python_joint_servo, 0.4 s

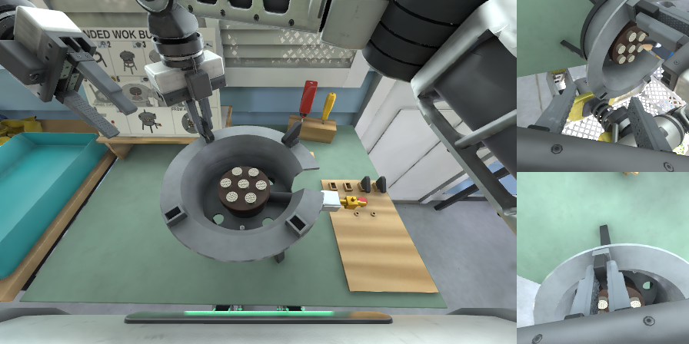R joints 104 -8 -90 68 104 -93 36, 417 116 271, -1 0 -100, 65 -76 -1, 11. L joints 105 68 -89 101 141 -96 35, 349 225 333, -33 -59 -74, 0 -78 63, 62. Torso joints 419. Base. Head 0 52. Camera 115 0 496, 62 0 -79, 0 -100 0
right.servo_j([1.823, -0.146, -1.569, 1.182, 1.821, -1.631, 0.634])
right.gripper.move(0.011)
left.servo_j([1.829, 1.182, -1.553, 1.766, 2.466, -1.680, 0.618])
left.gripper.move(0.062)
torso.move(0.419)
base.move(0.000, 0.000, 0.000)
head.move(0.000, 0.908)

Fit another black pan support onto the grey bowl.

right.gripper.move(0.025)
head.move(0.002, 0.906)
